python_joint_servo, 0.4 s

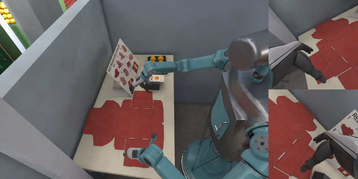R joints 55 30 -37 91 34 -88 31, 590 -226 108, -13 -1 -99, 99 2 -13, 96, tips 15 -12 123, 21 106 124, 4 106 125. L joints 43 36 -31 104 43 -80 44, 546 199 100, -11 -31 -94, -99 -4 13, 96, tips 15 12 123, 21 -106 124, 4 -106 125. Torso joints 278. Base. Camera 437 501 952, 17 -65 -74, -98 -15 -10
right.servo_j([0.956, 0.520, -0.645, 1.593, 0.591, -1.533, 0.546])
right.gripper.move(0.096)
right.move_thumb(0.015, -0.012, 0.123)
right.move_index(0.021, 0.106, 0.124)
right.move_middle(0.004, 0.106, 0.125)
left.servo_j([0.748, 0.633, -0.534, 1.812, 0.757, -1.388, 0.770])
left.gripper.move(0.096)
left.move_thumb(0.015, 0.012, 0.123)
left.move_index(0.021, -0.106, 0.124)
left.move_middle(0.004, -0.106, 0.125)
torso.move(0.278)
base.move(0.000, 0.000, 0.000)

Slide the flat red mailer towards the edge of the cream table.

right.servo_j([1.015, 0.490, -0.736, 1.560, 0.546, -1.516, 0.557])
left.servo_j([0.748, 0.633, -0.533, 1.813, 0.758, -1.388, 0.770])
